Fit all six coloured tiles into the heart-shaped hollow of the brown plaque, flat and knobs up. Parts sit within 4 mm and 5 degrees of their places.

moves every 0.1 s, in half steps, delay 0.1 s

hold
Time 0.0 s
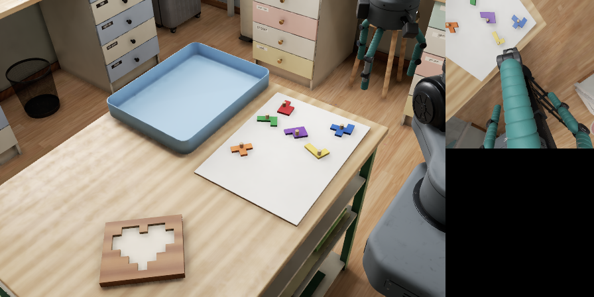C544 R585658473500600501563500578128e599565418

B503500500
B510500501
B514500501
hold
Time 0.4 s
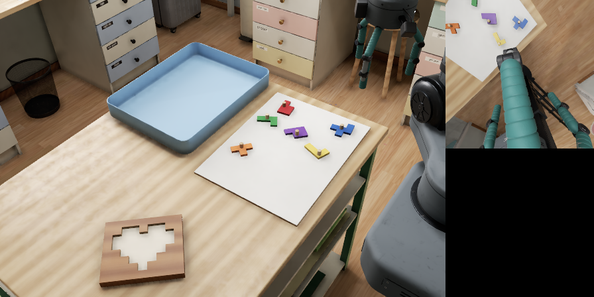C544 R583658474500600501563500578128e598565419

hold
hold
hold
hold
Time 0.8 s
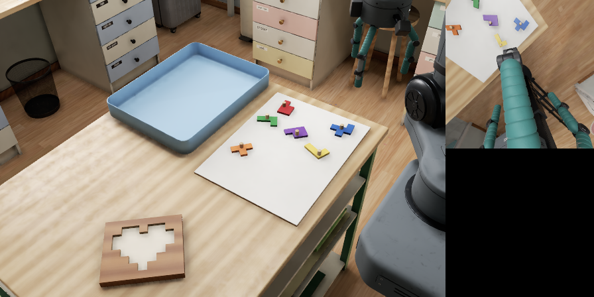C544 R582658475500600501563500578128e596565421

hold
hold
hold
hold
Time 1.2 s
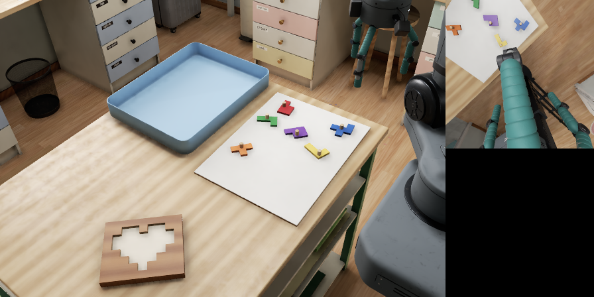C544 R582658475500600501563500578128e596565421

hold
hold
R500504500
R500514500e500514500
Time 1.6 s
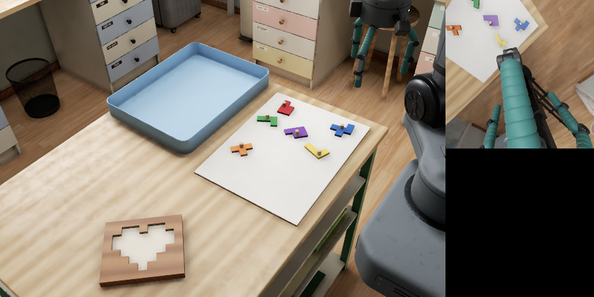C544 R582658475500600501563500578128e596565421

R500526500e501528498
R500536500e501538498
R500544500e499540502
R500550500e498542503
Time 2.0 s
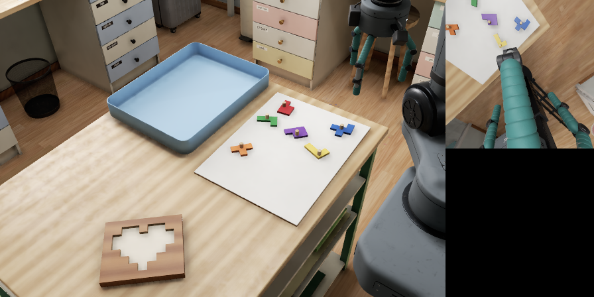C544 R582664475500600501563500578128e596570421

R500548500e499542502
R500544500e500542500
R500540500e500542500
R500542500e500542500
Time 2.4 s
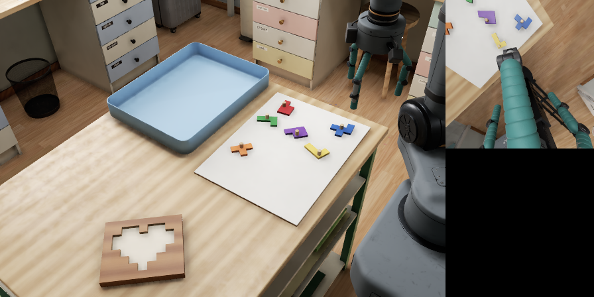C544 R582675475500600501563500578128e596579421

R500542500e500542500
R500542500e500542500
R500542500e500542500
R500542500e500542500
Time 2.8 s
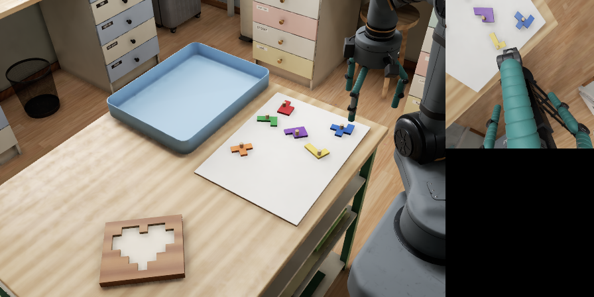C544 R582684475500600501563500578128e596588421

R500540500e501542498
R500542500e500542500
R500540500e501542498
R500540500e500542500
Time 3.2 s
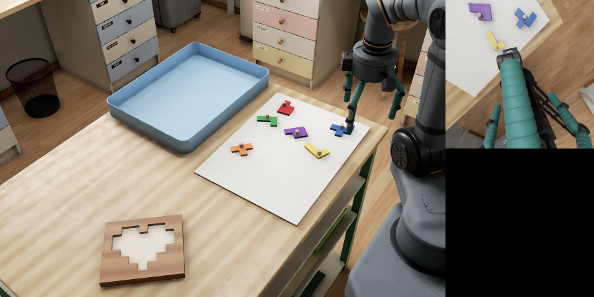C544 R582693475500600501563500578128e596597421

R500540500e500540500
R500540500e500540500
R500536500e501542498
R500526500e502538494
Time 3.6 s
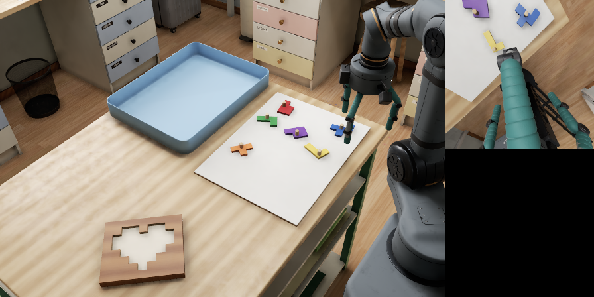C544 R582702475500600501563500578128e596606421

R500512500e500522496
R500504500
hold
hold
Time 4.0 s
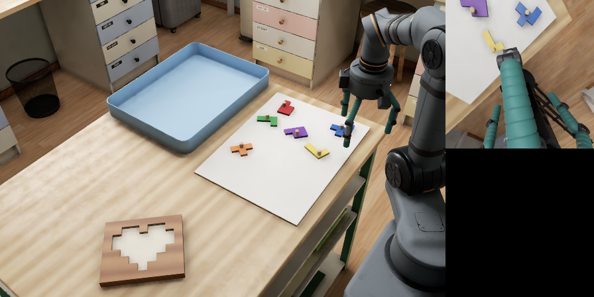C544 R582704475500600501563500578128e596612421

hold
R490500505503500502460
R475500510509500508460
R452502519520498517460
R430502528528496527460
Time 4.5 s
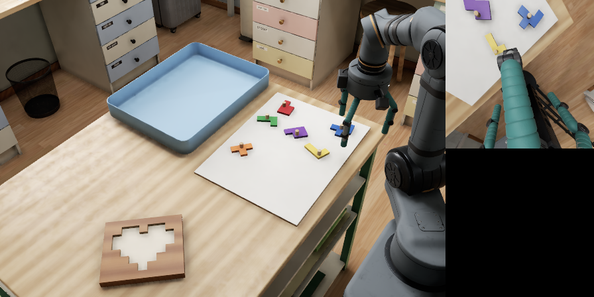C544 R579704476497600504563499578124e596611420

R402500537536496540460
R384500544541496548460e526502478
R378500546531494541460e513500518
R377502544515494529460e483498553
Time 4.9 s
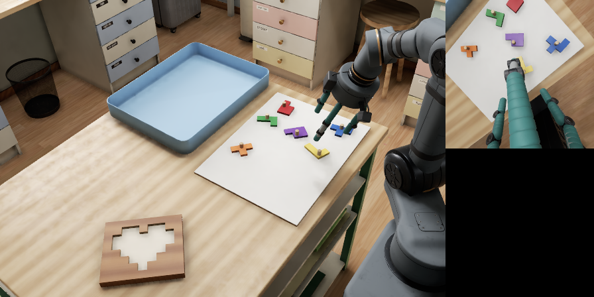C544 R559705484471592527561496579091e598612414

R372508544504492517460
R370514540497492508460
R372522537492492497463
R380530532485494486500
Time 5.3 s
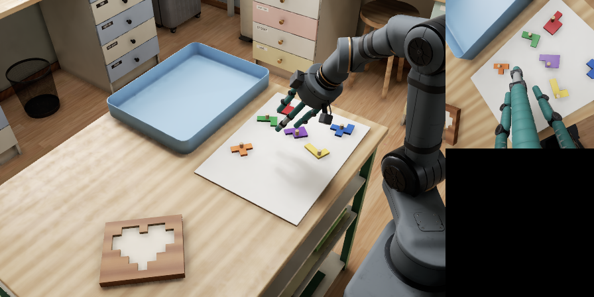C544 R532707493458586529557500582055e588612428

R403538526478494472500
R432540518474496459500e361550568
R450542515474498455500e359566564
R462548511480498457500
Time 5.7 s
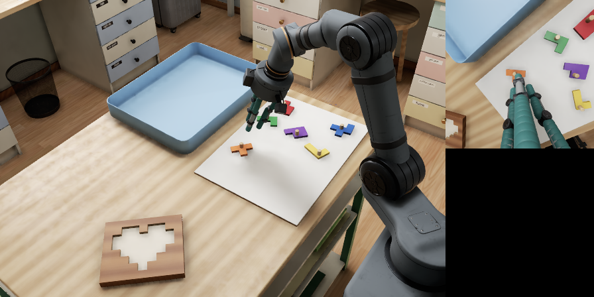C544 R512714499476596512554503584027e560620445

R473550509485500464500
R487540506
R494526501500500496500
hold
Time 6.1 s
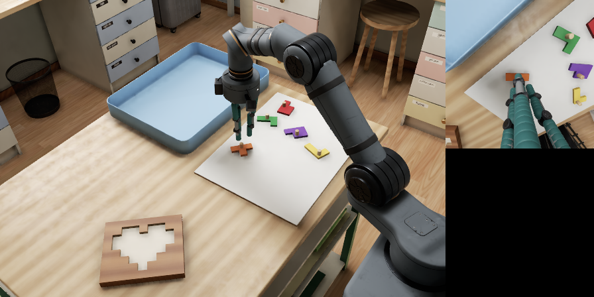C544 R505724501500600499554501584027e540636456

hold
hold
hold
R499512497
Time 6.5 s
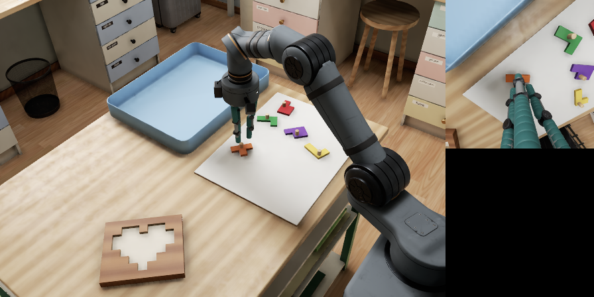C544 R505725500500600500554500584027e540636455

R498526492500502500494
R497528493
R498522496
R499518497
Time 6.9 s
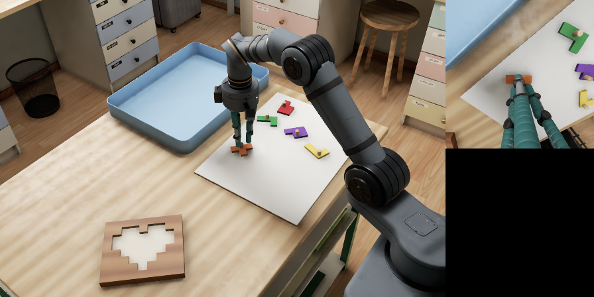C544 R505729499500600500554500584021e539636456

R499516497
R500508500
hold
hold
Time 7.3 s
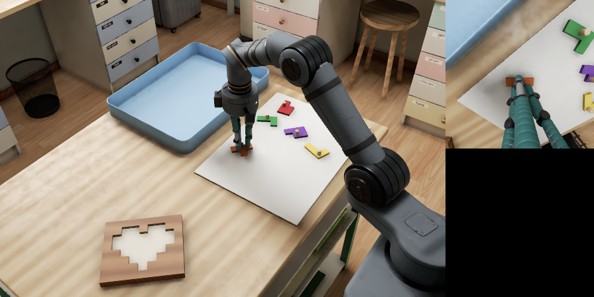C544 R505733499500600500554500584021e538637456

R500500500500500500487
hold
hold
hold
